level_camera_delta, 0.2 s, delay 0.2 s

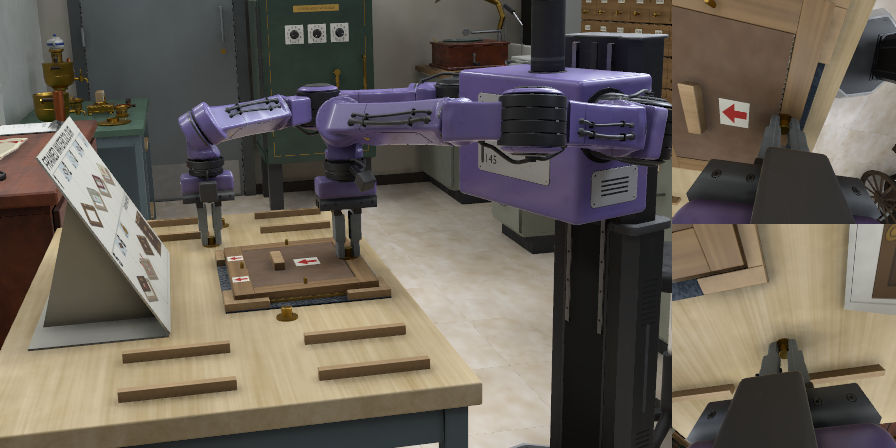R -253 447 1666, 0 100 0, -98 0 -19, 14. L 4 422 1469, 0 100 0, 98 0 19, 14. Camera 463, -1 25 97, 100 4 0

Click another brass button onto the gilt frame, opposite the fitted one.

R500501500500500500486 L500502500500500501486
